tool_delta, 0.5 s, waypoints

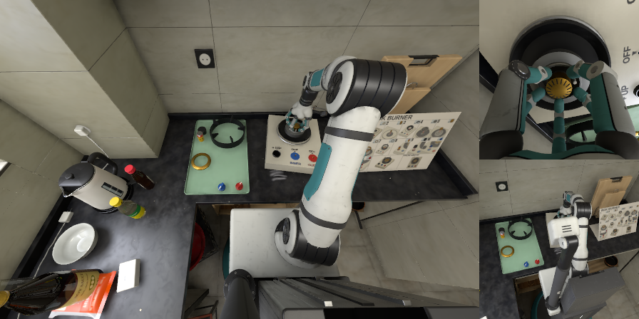R 308 639 618, 1 100 0, -98 1 -18, 49, tips 0 -32 146, 31 -11 146, 19 26 146, -19 26 146, -31 -10 146. Base. Camera 759, 0 85 53, 100 0 0

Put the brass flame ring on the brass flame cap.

R500500473500500500501t500499500i500500501m500500500r499501500l499500500 B500500500
